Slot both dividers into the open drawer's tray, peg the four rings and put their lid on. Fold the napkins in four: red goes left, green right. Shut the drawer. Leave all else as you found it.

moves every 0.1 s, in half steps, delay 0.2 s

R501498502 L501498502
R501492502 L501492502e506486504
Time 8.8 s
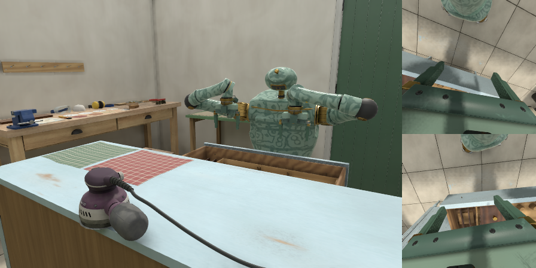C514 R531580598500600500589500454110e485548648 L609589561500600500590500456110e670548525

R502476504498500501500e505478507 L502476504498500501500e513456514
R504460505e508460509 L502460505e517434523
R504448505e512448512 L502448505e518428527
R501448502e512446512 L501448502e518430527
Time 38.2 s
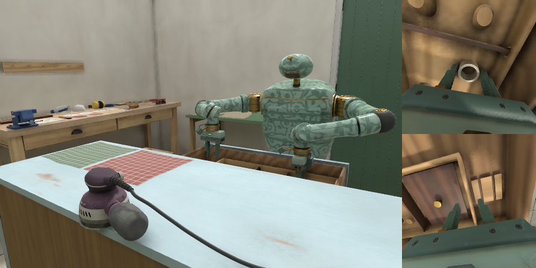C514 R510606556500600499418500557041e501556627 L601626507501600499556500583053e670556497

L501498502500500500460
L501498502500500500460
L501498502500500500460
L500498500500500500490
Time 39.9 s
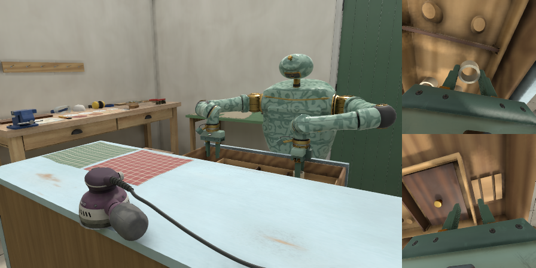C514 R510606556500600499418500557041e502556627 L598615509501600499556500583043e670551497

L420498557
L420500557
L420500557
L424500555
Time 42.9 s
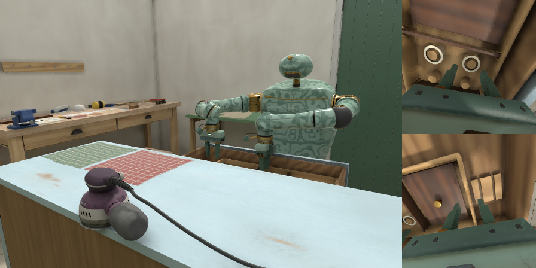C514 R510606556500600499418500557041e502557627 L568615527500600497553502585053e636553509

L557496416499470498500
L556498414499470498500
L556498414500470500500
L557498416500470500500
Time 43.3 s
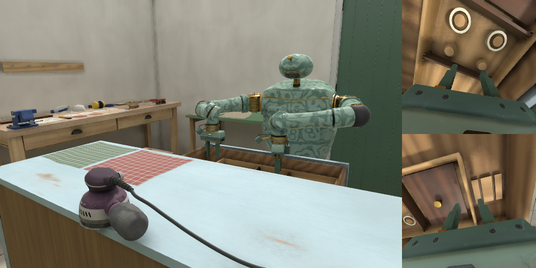C514 R510606556500600499418500557041e502557627 L578613512500600498537502593053e649551502

L557498416500470500500
L557498416500470500500
L556498414499468498500
L555500417499470498500
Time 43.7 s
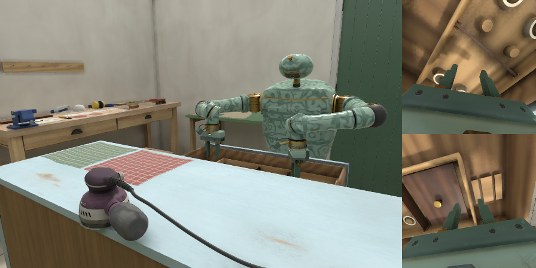C514 R510606556500600499418500557041e502557627 L592613492501600498513502599053e662551498

L546506430500476500500
L533512451500482500500
L519508474
hold
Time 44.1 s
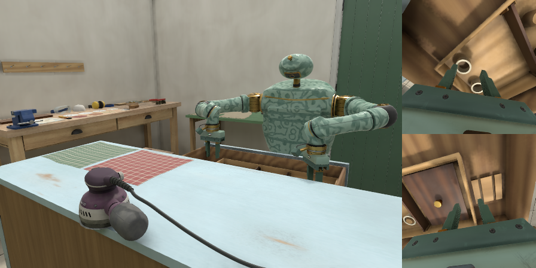C514 R510606556500600499418500557041e502557627 L602613477501600499494501600053e670551497

L500498500
hold
R505500498 L500504500
R526506484 L503522501498498501500
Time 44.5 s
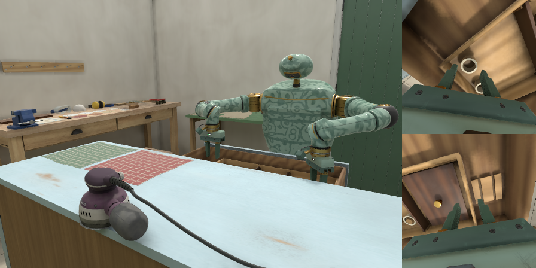C514 R510606556500600499418500557041e502557627 L604615473502600499490501599053e672551497

R549514468 L503542503
R568518455 L503550503
R576520449 L503544501
R568518457 L500524500
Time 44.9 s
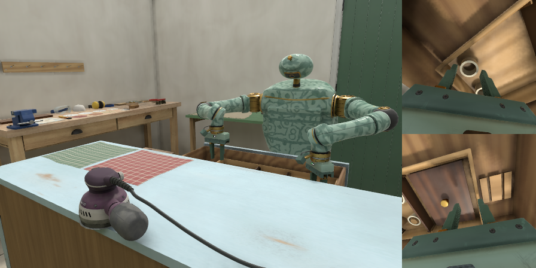C514 R516608551500600500418500557041e503558623 L605621473501600498489502599053e672554497

R552514469 L500506500
R528508483
hold
hold
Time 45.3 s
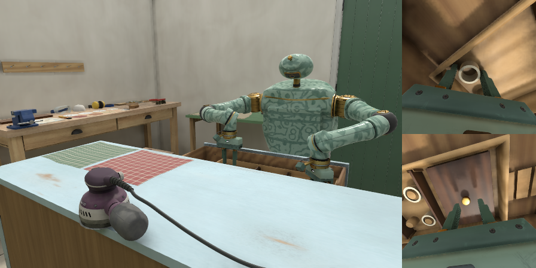C514 R529612543500600500418500557041e507561612 L605625473501600498489502599053e671557497

R501498502 L501500502500500500460
L501500502500500500460
L501498502500500500460
L500498500500500500490
L500498500500500500490
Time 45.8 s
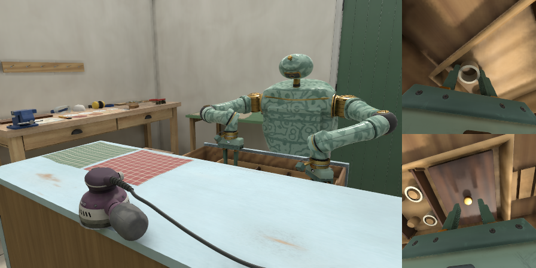C514 R529612543500600499418500557041e507562611 L605626473501600498489502599042e671557497

L501498502500500500490
hold
hold
hold
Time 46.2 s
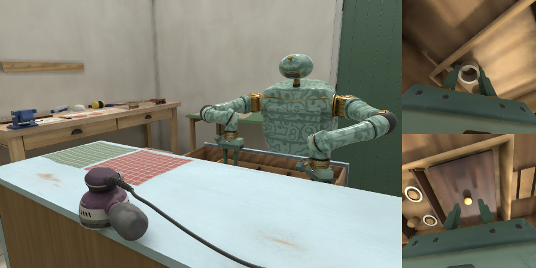C514 R529612543500600499418500557041e507562611 L605626473501600498489502599042e671557497

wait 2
L501470502
L499442503
L491430510500504500500e497470499
L480442520500512500500
L456464535499524498500
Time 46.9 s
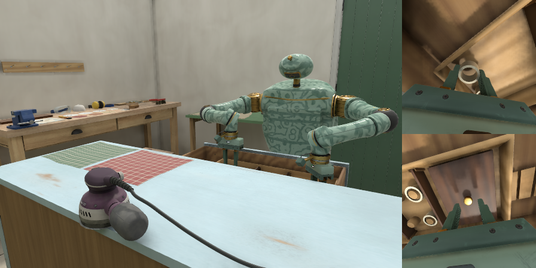C514 R529612542500600500418500557041e507562611 L604619473501600498489502599042e672554497

L437486550499534498500
L425496559500540500500
L424498560500542500500
L422498561500542500500
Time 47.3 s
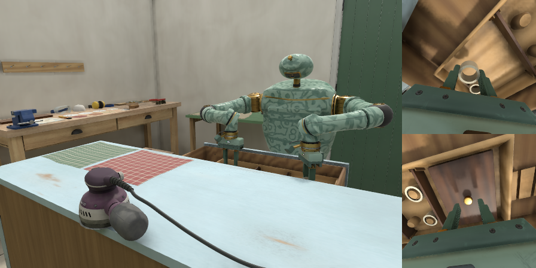C514 R529612543500600500418500557041e507562611 L596612480502600497506502600042e665550498

L424498560500542500500
L425498559500540500500
L430500555500538500500
L448512540501528502500
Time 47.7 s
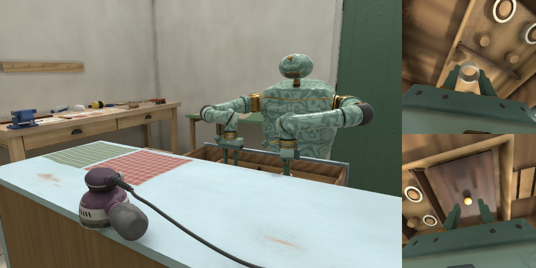C514 R529612543500600500418500557041e507562611 L579611493502600497536502593042e649549502

L469522524499516503500
L489516509
L497506503500502500500
hold
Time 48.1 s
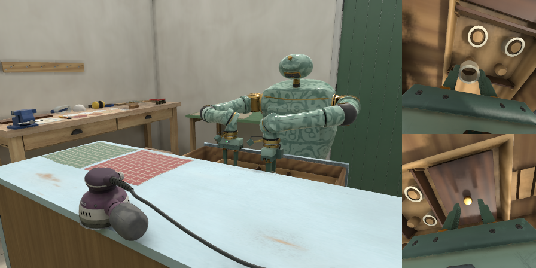C514 R529612543500600499418500557041e507562611 L567614501501600497555502584042e638550507

hold
L504508500
L506520499
L504530500
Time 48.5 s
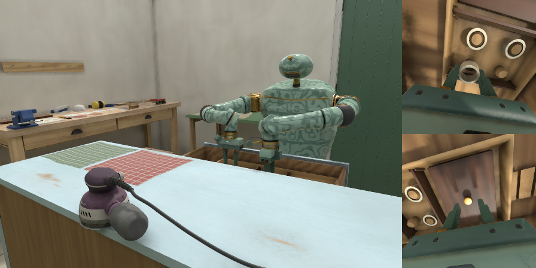C514 R529612543500600499418500557041e507562611 L567615502501600497556502583042e638551508

L502534499
L501534502
L500532500
L503520501
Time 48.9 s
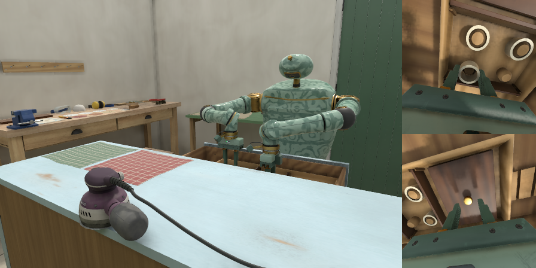C514 R529612543500600499418500557041e507562611 L567621501501600497556502583042e638554508

hold
hold
L500498500
L500498500500500500511
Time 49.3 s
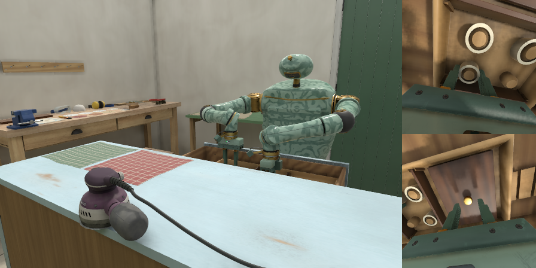C514 R529612543500600499418500557041e507562611 L568625501501600497556502583042e638557508

hold
hold
hold
L501494502
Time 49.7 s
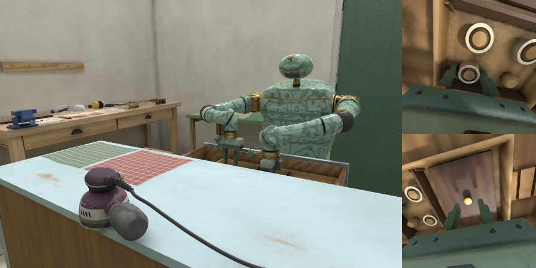C514 R529612543500600499418500557041e507562611 L568625501501600497556502583053e638557508

L501470502
L504444500
L524440496
L548450490
L573472483e572486466
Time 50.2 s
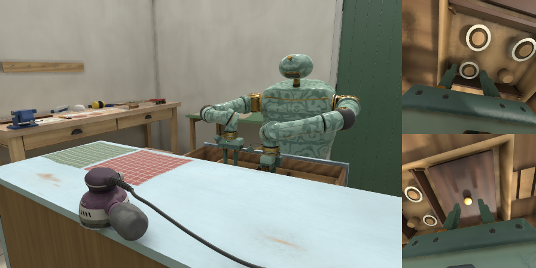C514 R529612542500600500418500557041e507562611 L567621501501600497556502583053e639554507

L590488480
L598498479502500499500
L599500476
L597500477
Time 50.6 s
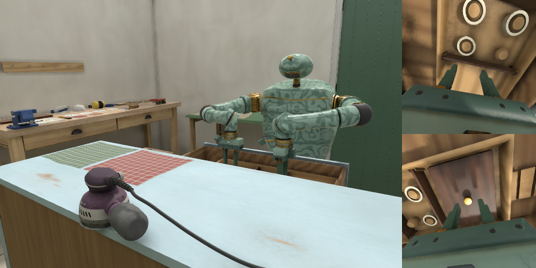C514 R529612543500600499418500557041e507562611 L581613498501600497556502583053e653549501

L598498479
L598500479
L593502479
L577508481
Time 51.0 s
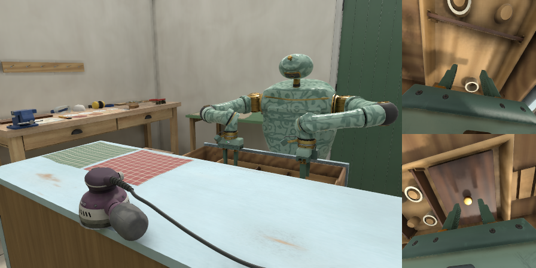C514 R529612543500600499418500557041e507562611 L602613494501600497556502583053e674548497

L558512488502500499500
L533510494
hold
hold
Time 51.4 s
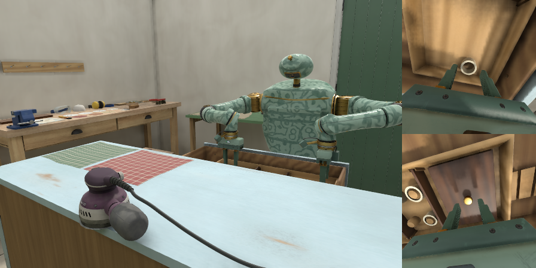C514 R530612543500600499418500557041e507562611 L617614490501600498556502583053e690549498

hold
R504520500502498499500 L499522498501500497500
R507542501 L498546496
R505552502 L498554496
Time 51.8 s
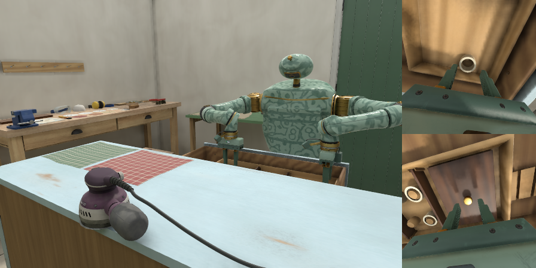C514 R529612543500600499418500557041e507562611 L620615490501600499556501583053e691549498

R503544501 L499544498
R501524502 L500524500
L501508502
hold
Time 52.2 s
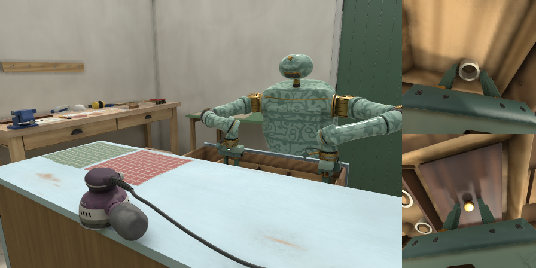C514 R530622543500600501417500556041e508567610 L620625489502600499556499583053e689554497

R500498500500500500460 L501498502500500500460
L500498500500500500460
L500498500500500500460
L501498502500500500490
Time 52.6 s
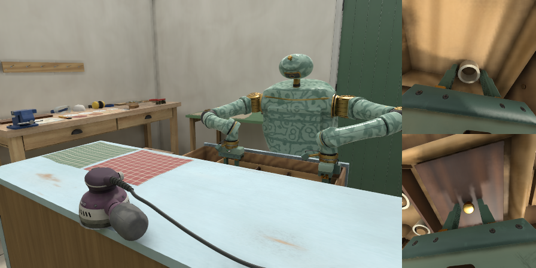C514 R530623543500600500417500556040e509567611 L620626489502600499556500583053e689554497

L501498502500500500490
L500500500500500500490
L500500500
hold
hold
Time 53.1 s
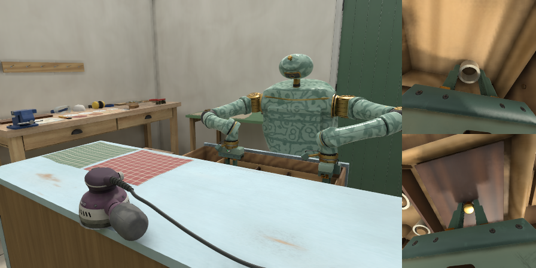C514 R530623543500600501417500556023e509567611 L620626489502600499556500583042e688554497

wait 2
L501470502
L500442504
L488430512
L473440523
L450464541
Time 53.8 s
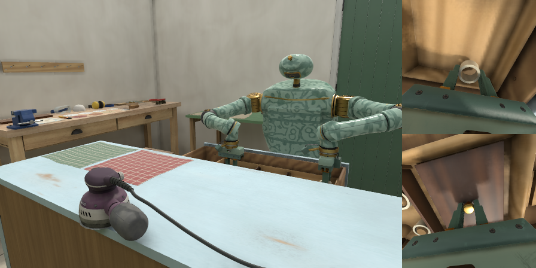C514 R530623543500600501417500556023e509567611 L619618489502600499556500583042e689551497

L435488555
L425498563498500501500
L425500563
L427500563
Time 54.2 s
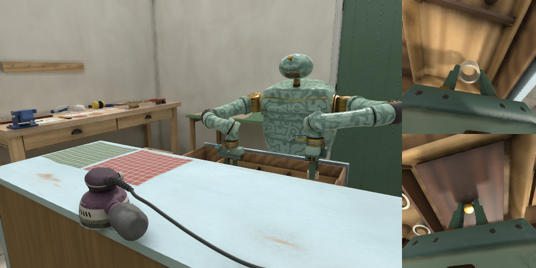C514 R530623543500600501417500556023e509567611 L610612497503600499556499583042e680548497

L427500563
L425498563501502502500
L428502560
L444512546
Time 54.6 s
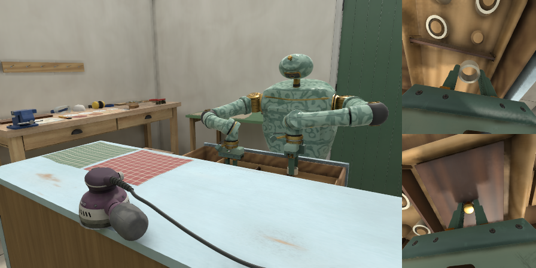C514 R530623543500600501417500556023e509567611 L591612512502600498556500583042e663549498

L463522531
L483518516
hold
hold
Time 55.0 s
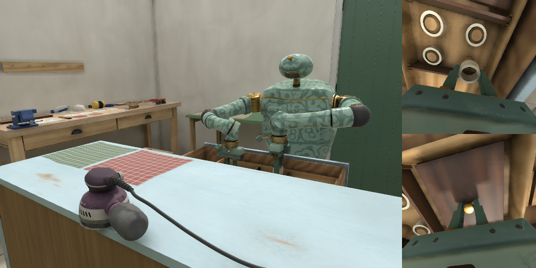C514 R530623543500600501417500556023e509567610 L580615521502600498556500583042e649551502

hold
L500508500
L499520498
L499530498
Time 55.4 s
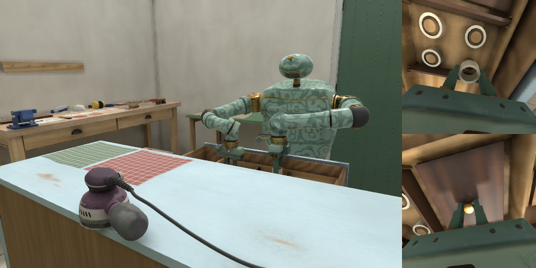C514 R530623543500600501417500556023e509567611 L580616521501600498556501583042e649552502

L500532500
L500532500
L500530500
L501518502
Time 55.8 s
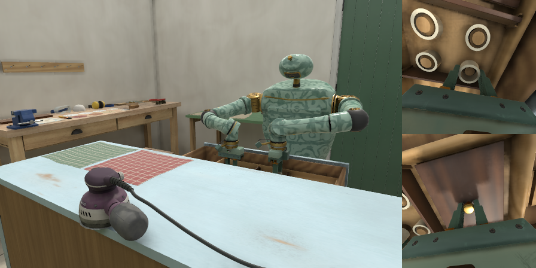C514 R530623543500600501417500556023e509567611 L580622520502600498556500583042e648555503

hold
hold
hold
L502500499500500500511
hold
